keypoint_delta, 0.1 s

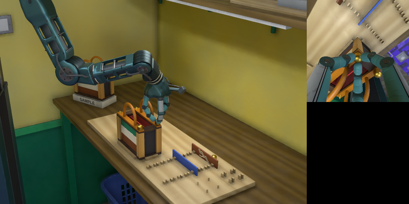R 11 640 1349, 0 100 -1, -71 -1 -70, 14, tips 0 -15 152, 13 8 153, -13 7 152. Base. Camera 813, 0 39 92, 100 1 0

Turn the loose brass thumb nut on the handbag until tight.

R499498500501500492499500509t500500500i499499499m500500500
